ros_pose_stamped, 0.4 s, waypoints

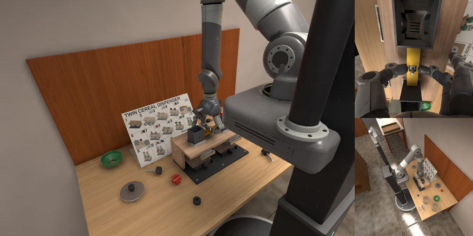R 387 0 169, -1 0 -100, 100 0 -1, 21, tips 0 -25 157, 30 94 176, 0 19 159, -30 95 176. Base. Camera -198 524 678, 76 -44 -48, -54 -84 -8
pose: {position: {x: 0.3872, y: -0.0004, z: 0.1690}, orientation: {x: -0.707, y: -0.707, z: 0.003, w: 0.004}}
gripper: {position: 0.0210}
thumb: {thumb_x: 0.0000, thumb_y: -0.0254, thumb_z: 0.1570}
index: {index_x: 0.0303, index_y: 0.0943, index_z: 0.1765}
middle: {middle_x: 0.0000, middle_y: 0.0189, middle_z: 0.1592}
ring: {ring_x: -0.0303, ring_y: 0.0947, ring_z: 0.1762}
base: {forward: 0.0000, left: 0.0000, turn_left: 0.000}

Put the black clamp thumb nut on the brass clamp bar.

pose: {position: {x: 0.3871, y: -0.0003, z: 0.1689}, orientation: {x: -0.707, y: -0.707, z: 0.004, w: 0.005}}
gripper: {position: 0.0294}
thumb: {thumb_x: 0.0000, thumb_y: -0.0306, thumb_z: 0.1573}
index: {index_x: 0.0303, index_y: 0.0949, index_z: 0.1767}
middle: {middle_x: 0.0000, middle_y: 0.0235, middle_z: 0.1598}
ring: {ring_x: -0.0303, ring_y: 0.0948, ring_z: 0.1761}
